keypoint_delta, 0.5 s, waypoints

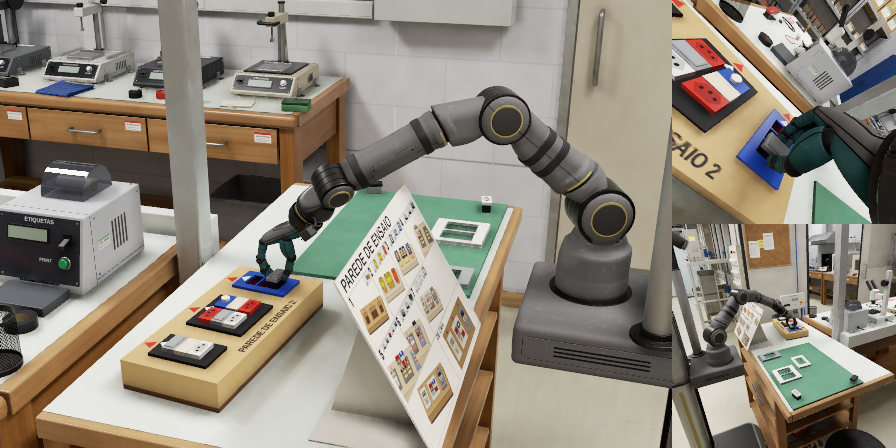R -113 709 1497, -2 100 0, -91 -2 42, 19, tips 13 23 104, 18 55 105, 3 56 105. Base. Camera 793, 0 38 93, 100 0 0

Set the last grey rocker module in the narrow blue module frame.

R500499501507501496492501502t500495500i500504500m500503500 B500500500
